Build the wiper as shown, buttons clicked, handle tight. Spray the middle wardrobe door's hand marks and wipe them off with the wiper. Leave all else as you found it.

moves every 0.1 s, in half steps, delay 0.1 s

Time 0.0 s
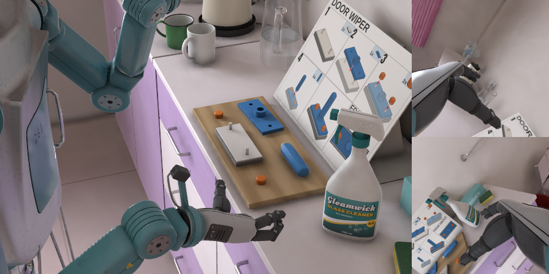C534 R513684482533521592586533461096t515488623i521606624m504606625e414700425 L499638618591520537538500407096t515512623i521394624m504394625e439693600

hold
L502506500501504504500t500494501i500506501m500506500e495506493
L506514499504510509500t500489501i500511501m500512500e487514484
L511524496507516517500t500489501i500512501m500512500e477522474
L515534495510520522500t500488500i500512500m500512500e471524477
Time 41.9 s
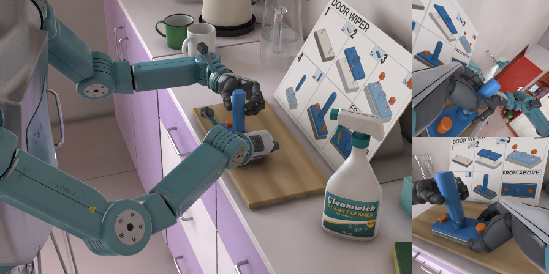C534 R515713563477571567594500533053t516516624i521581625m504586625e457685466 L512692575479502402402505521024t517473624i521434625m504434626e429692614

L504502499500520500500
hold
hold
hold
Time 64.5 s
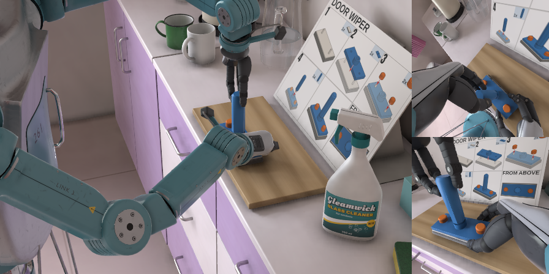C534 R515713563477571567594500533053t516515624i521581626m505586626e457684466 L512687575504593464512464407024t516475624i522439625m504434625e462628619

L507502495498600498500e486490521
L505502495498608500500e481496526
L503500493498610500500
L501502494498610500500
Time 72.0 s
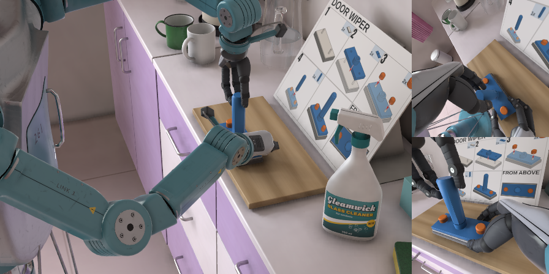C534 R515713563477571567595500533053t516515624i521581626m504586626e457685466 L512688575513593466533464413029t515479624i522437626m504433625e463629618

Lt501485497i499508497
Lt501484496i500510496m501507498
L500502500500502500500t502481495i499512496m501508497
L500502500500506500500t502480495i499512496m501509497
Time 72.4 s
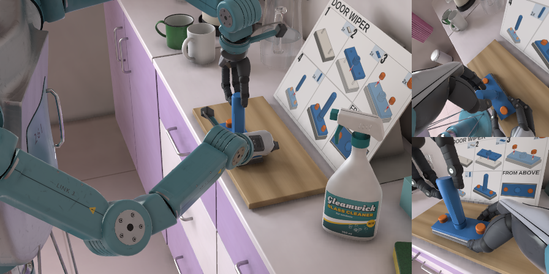C534 R515713563477571567595500533053t515515624i521581626m504586626e457685466 L512688575513593466533464413025t515476624i521438625m504434625e463628618

L502500500500514500500
L502500500500522500500
L504502499498538500500t501478493i499513495m501510496
L506502499498556500500t500475492i499515494
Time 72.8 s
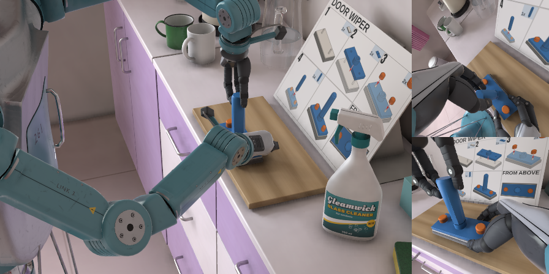C534 R515713563477571567595500533053t515515624i521581626m504586626e457685466 L512688575508593465521464409024t517476624i521438625m504434625e463628618

L506502499500574500500t501472490i499517493m501512495e492492512
L507502497500592498500
L507502495498602498500t500472491
L505502495498606500500e482496524
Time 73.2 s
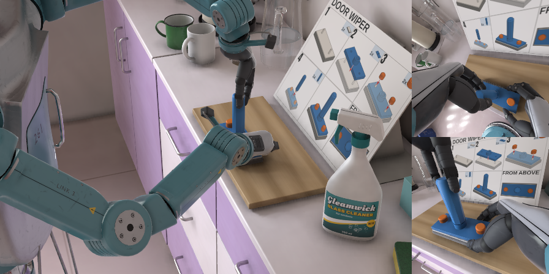C534 R515713563477571567594500533053t516515624i521581626m504586626e457685466 L513688574487594467467465413024t517475624i521438625m504435625e461627620

L503502493498606500500
L500502492498606500500
L499502494498606500500
L497502494498606502500
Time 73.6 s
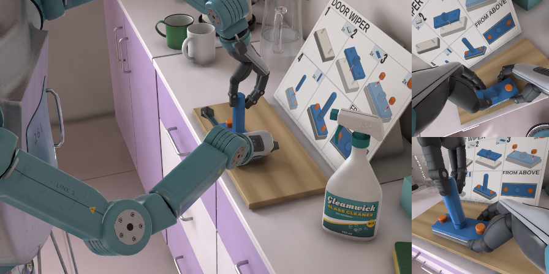C534 R515713563477571567594500533053t516515624i521581626m504586626e457685466 L513688573467594486415465462024t517475624i521438625m504435625e458627624

L497500494498596502500e490502512
L497500496498576502500
L498500500498550502500t498473491
L498502502498522502500
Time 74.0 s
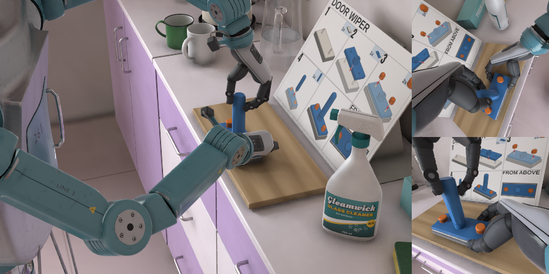C534 R515713563477571567594500533053t516515624i521581626m504586626e457685466 L513688573465593509409464520023t518475624i520438625m504435625e457628626

hold
hold
L498504502498496502500t496480494i500513496m500509497
L499506504500492502500t498493499i500504499m500503499
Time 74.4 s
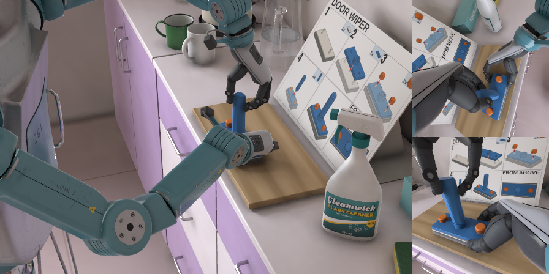C534 R515713563477571567594500533053t516515624i521581626m504586626e457685466 L513688573466594510410465525023t518475624i520438625m504435625e457629627

L499508504500482500500t500501500i500499500m500499500
L501510506500468498500i500499500m500498500
L500512508498446492500t500501500i500498500m500497500
L498514509501428484500t500501500i500497500m500497500
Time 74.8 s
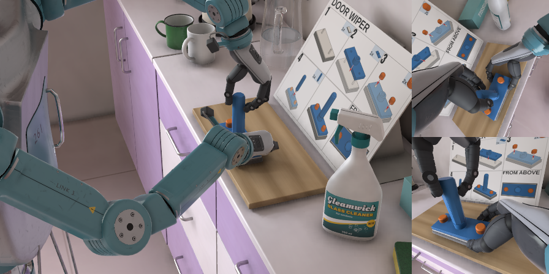C534 R515713563477571567594500533053t516515624i521581626m504586626e457685466 L513689573467594504406467509028t518478625i520436625m504434625e456629627

L495512505505420471500t500504500i500492500m500494500e498498502
L494510501509422464500t499507500i500487500m500491500e510498488
L496506499514436465500t498505500e520502476
L498506498515454471500i500494500
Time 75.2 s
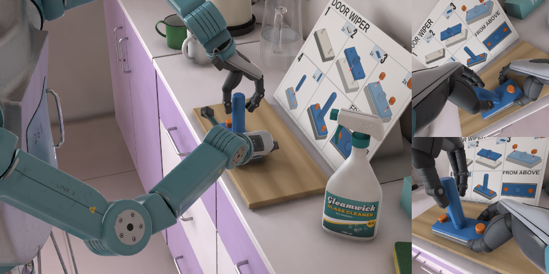C534 R515713563477571567594500533053t516515624i521581626m504586626e457685466 L512691573489599495411488456041t518482625i521426625m504426625e456629627

L500504498509476484500t498500500i500499500
L500502498503492495500
hold
hold
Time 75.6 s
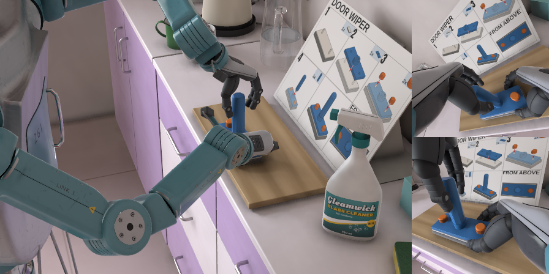C534 R515713563477571567594500533053t516515624i521581626m504586626e457685466 L513692573500600500419500442045t516483625i521423625m504423625e459630623

L500512502t500496500i501502500m501503500
L498524502500498500500t500494500i501504500m501505500
L496536503500496500500i500504500m500505500
L498540500t499495500i500504500m500505500
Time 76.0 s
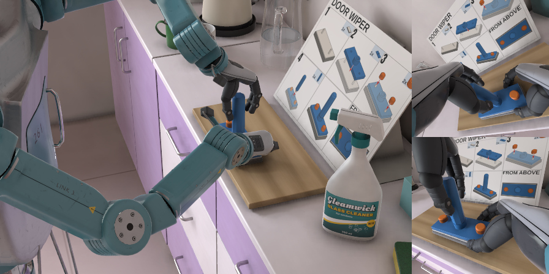C534 R515713563477571567594500533053t516515624i521581626m504586626e457685466 L512695574500600500419500441038t516479625i521426625m504427625e459632623

L500536500t499495500i500504500m500505500
L500528500t500495500i500504500m500505500
L500516500t500498500i500504500m500505500
Lt500501499i500504500m500505500
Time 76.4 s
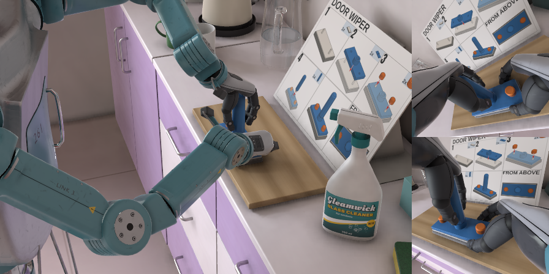C534 R515713563477571567594500533053t516515624i521581626m504586626e457685466 L512702574500600500420500440028t515475625i521430625m504433625e460636622

Li500504500m500505500
Li500504500m500502500
Li500504500m500499500
Li500504500
Lt501494499i500503499m500503499
Lt502481496i499510497m500508498
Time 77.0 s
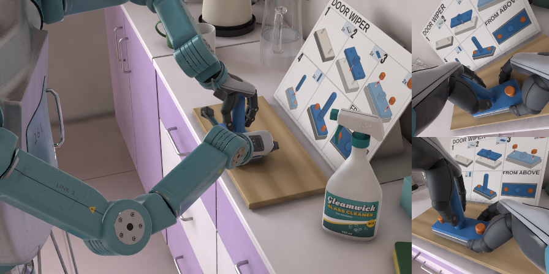C534 R515713563477571567594500533053t516515624i521581626m504586626e457685466 L512703574500600500420500440026t515477624i521436626m504435626e460636622

Lt503472492i499516494m500511496
Lt502475493m500509497
Lt502477494i499515495m501509497
Lt502474492i499517494m501511496
Lt502478493i499515495m501509496
L500502502500504500500
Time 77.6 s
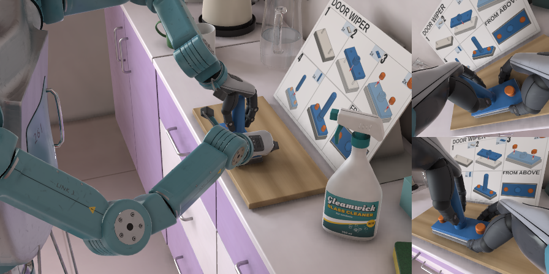C534 R515713563477571567594500533053t516515624i521581626m504586626e457685466 L512703574500600500420500440022t515474624i521437625m504437626e460636622

L500502502500510500500e495492507
L500502500500518500500
L500502500500526500500t501474491i499517494m500510496
L500502500500532500500t500471490i499519493m500511496
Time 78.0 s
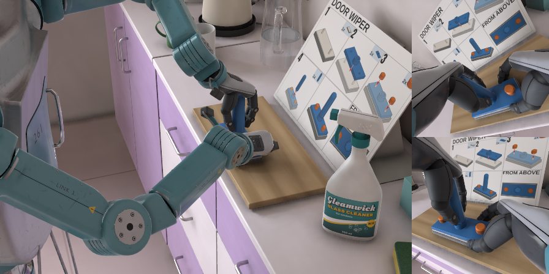C534 R515713563477571567594500533053t516515624i521581626m504586626e457685466 L512703574500600500416500446022t517474624i521437625m504438625e459635624

L500502500500536500500t500468488i499521492
L500502500500536500500t498468488
L500502500500534500500m501510495
L500502500500534500500i499522491
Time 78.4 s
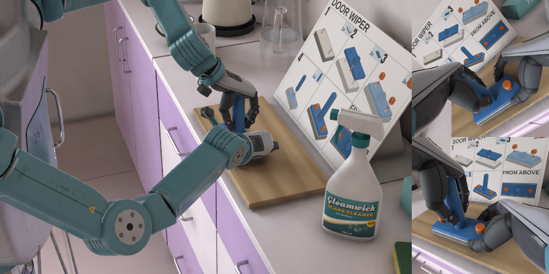C534 R515713563477571567595500533053t516515624i521581626m504586626e457685466 L512703574500600500405500468020t520473624i521436625m503439625e455634629

L500502498500532500500t495469487e483494518
L500502498500528500500
L500502498500524500500
L500502500500520500500
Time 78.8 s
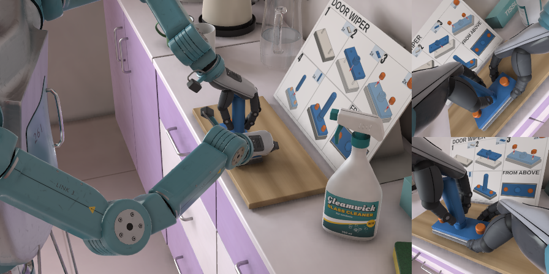C534 R515713563477571567595500533053t516515624i521581625m504586626e457685466 L512703574500600500401500490020t520473624i522436625m503439625e451633632

L500502500500516500500t493470488
hold
Lt491470488
hold
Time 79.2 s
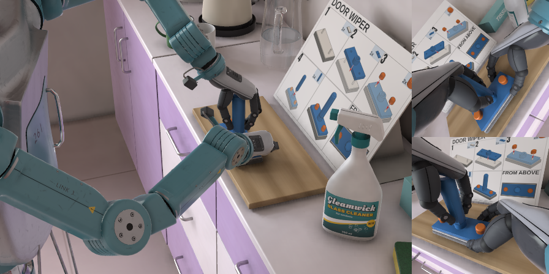C534 R515713563477571567595500532053t516515624i521581625m504586626e457685466 L512703574500600501400500500020t522473624i522436625m503440625e450633634

hold
Rt498509499i500494500m501497500 L500502498500496500500t489470488
Rt499500500i500499500m500499500 L500502498500488500500
Rt500499500i500501500m500501500 L500502498500480500500
Rt500499500i500502500m500502500 L500502500500474500500e515500485
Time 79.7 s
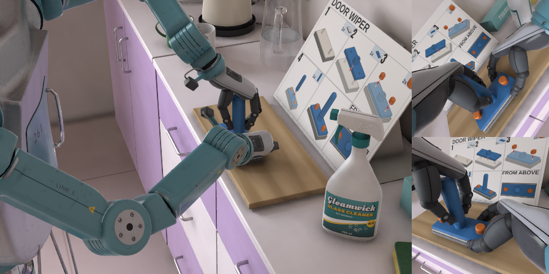C534 R515713563477571567595500532054t516514625i521581626m505586626e457685466 L512703574500600500400500495020t520473624i522436625m503439625e450634633

Rt499499500i500503500m500503500 L500502500500472500500
R502496498t499498500i500503500m500503500 L500502502500472500500t491470487m502512495
R505482485t498489500i500508500m500508500 L500502502500476500500
R512466469t498483499i500512500m500512500 L500500502500482500500t495470488i498520492
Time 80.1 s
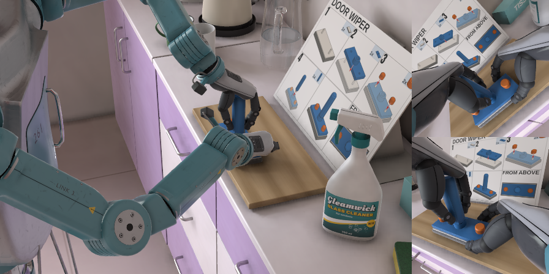C534 R515713562477571567594500533061t517511625i521584626m505589626e457685466 L512703574499600500403499474021t514473624i522437625m504437625e454634630

R519448452t498483499m500509500 L500492500502490500500
R521436439t499490499m500503500 L502480500t503469489i498516493
R522428435t500499500m500498500 L502468498t508475493i498510496m500512495
R520432435t501505501 L500460500t512478495i498507497m499511496e497476505
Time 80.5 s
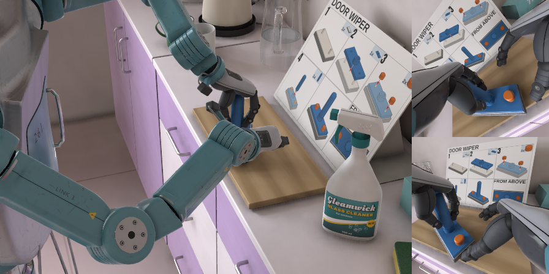C534 R519703553477571567595500533090t514492624i521596626m505599626e459683458 L512701574499600500406500465019t502473622i522442624m505436626e455634628

R509450439506504501500 L500456500t512476494i499508497m499512496e495474507
R497470442513510502500t500503500 L500458500t512472491i499512495m500513495e495476505
R488476429518516501500 L500458500t509469489i499516494
R486472415525520501500 L500456500t507467488i498517493m501514494
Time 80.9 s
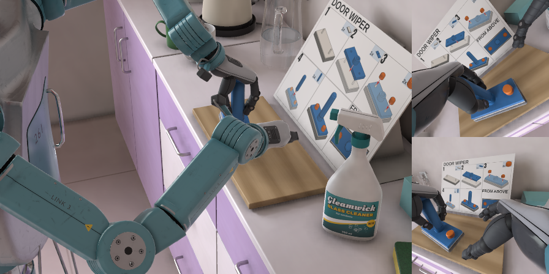C534 R521692540480568571596499529085t515497625i521596626m505597626e459682447 L512693574500600500406500466021t509474624i522439625m504437626e455629629

R484472407527522501500 L500458500
R485468409527522501500 L500460500t507468488
R492470414527522501500 L500466500
R503472420527522501500 L500474500
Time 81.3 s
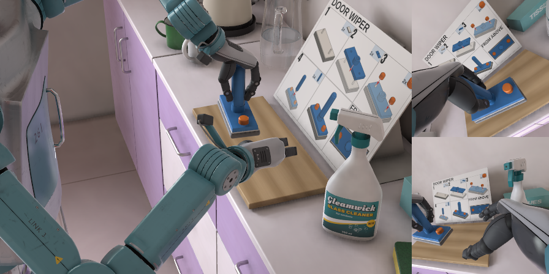C534 R518684521492553584599495512084t515497624i521596626m505597626e447688432 L512684574500600500406500465021t510474624i521439625m504437626e454625629

R517476428527522501500
R528478435527522503500 L500496500
R542482445527522501500 Lt507467488m500513495
R556484453527524501500
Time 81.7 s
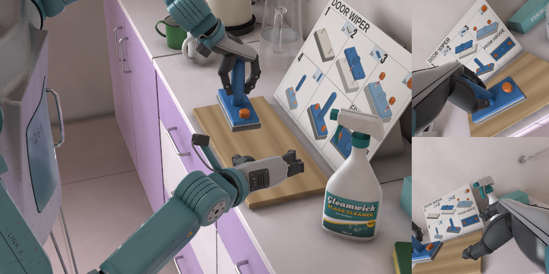C534 R522678505507535593600495495084t515497624i521596626m505597626e438691424 L512680574500600500406500465021t512474624i521438625m504437625e453624630

R570484462527524501500
R582488470527524501500
R588488473527524501500
R587490475527522501500
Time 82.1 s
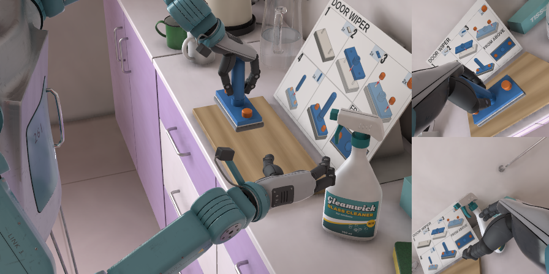C534 R537674497523516596597499477084t515497624i521596626m505597626e439692429 L512680574500600501406500465021t514474624i520438625m503438626e453624630

R572492482522520500500
R555494487514516499500
R531496492508508500500
hold
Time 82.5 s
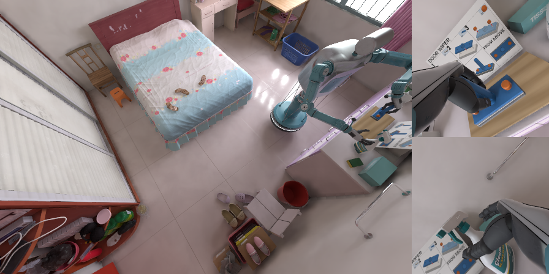C566 R798778370600501494494504400084t515497624i521596626m505597626e713798455 L864787434500600501438500579021t514474624i520438625m503438626e899731507

R500500500500502500500
hold
hold
R514500500
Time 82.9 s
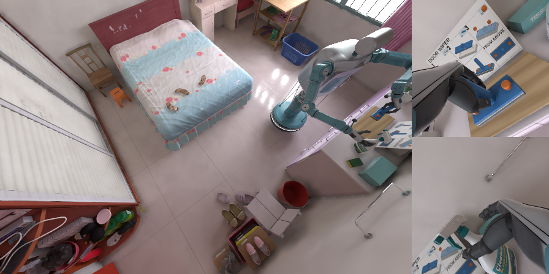C566 R798778369600500493493505400084t515497624i521596626m505597626e714797455 L864787434500600501438500579021t514474624i520438625m503438626e899731507

R531500498
R547500498
R555502497
R559502495
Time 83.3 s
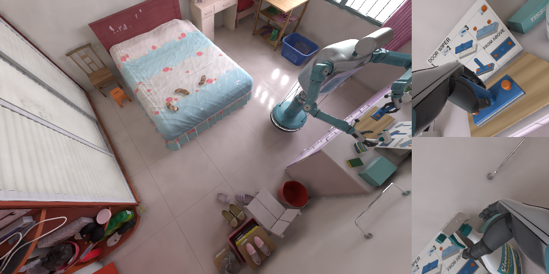C566 R804778368600500493493505400084t515497624i521596626m505597626e719797454 L864787434500600501438500579021t514474624i520438625m503438626e899731507

R557500495
R549500498
R536500498
R518500498
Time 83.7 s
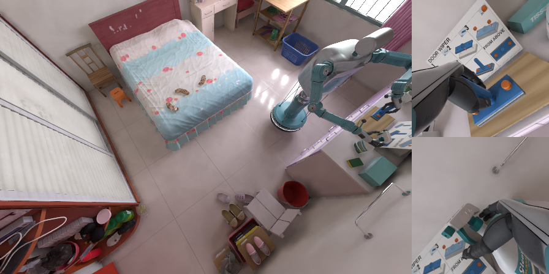C566 R816778368600500493493505400084t515497624i521596626m505597626e729795453 L864787434500600501438500579021t514474624i520438625m503438626e899731507

hold
hold
hold
R500498500t500503500i500498500m500498500
R500494500t500505500i500496500m500496500
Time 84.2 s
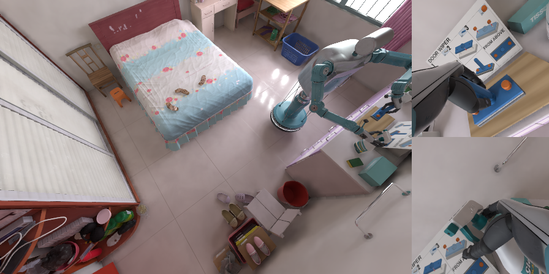C566 R818778367600500493493505400084t515497624i521596626m505597626e731794453 L864787434500600501438500579021t514474624i520438625m503438626e899731507

R500492500t500505500i500496500
R500492500t500505500i500496500m500496500
Rt500505500i500496500m500496500
R500498500t500505500i500496500m500496500
